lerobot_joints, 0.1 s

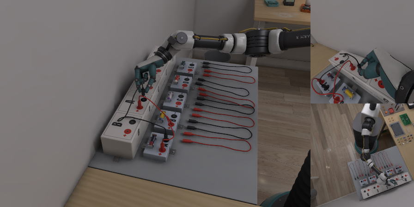R joints 28 61 62 90 -49 12, 555 -608 949, 46 56 -69, 82 -55 11, 0, tips 16 37 124, 16 59 126, 7 45 63, -10 43 56, -22 42 51. Torso joints 314. Base. Camera 981 147 1576, -42 -66 -63, -84 54 -2
{"j1.pos": 28.5, "j2.pos": 60.6, "j3.pos": 62.3, "j4.pos": 90.1, "j5.pos": -49.1, "j6.pos": 12.0, "grip.pos": 0, "thumb_x.pos": 15.7, "thumb_y.pos": 37.3, "thumb_z.pos": 124.0, "index_x.pos": 15.6, "index_y.pos": 59.3, "index_z.pos": 125.5, "middle_x.pos": 6.7, "middle_y.pos": 44.6, "middle_z.pos": 63.1, "ring_x.pos": -10.0, "ring_y.pos": 43.1, "ring_z.pos": 55.9, "little_x.pos": -21.8, "little_y.pos": 42.1, "little_z.pos": 51.0, "t1.pos": 314.2, "forward.pos": 0.0, "left.pos": 0.0, "turn_left.pos": 0.0}

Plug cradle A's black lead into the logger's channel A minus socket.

{"j1.pos": 28.1, "j2.pos": 60.6, "j3.pos": 62.0, "j4.pos": 91.2, "j5.pos": -48.6, "j6.pos": 11.3, "grip.pos": 0, "thumb_x.pos": 16.8, "thumb_y.pos": 44.9, "thumb_z.pos": 121.8, "index_x.pos": 16.6, "index_y.pos": 51.3, "index_z.pos": 123.2, "middle_x.pos": 6.6, "middle_y.pos": 44.7, "middle_z.pos": 63.4, "ring_x.pos": -10.0, "ring_y.pos": 43.0, "ring_z.pos": 56.9, "little_x.pos": -21.4, "little_y.pos": 42.1, "little_z.pos": 51.2, "t1.pos": 314.2, "forward.pos": 0.0, "left.pos": 0.1, "turn_left.pos": 0.0}
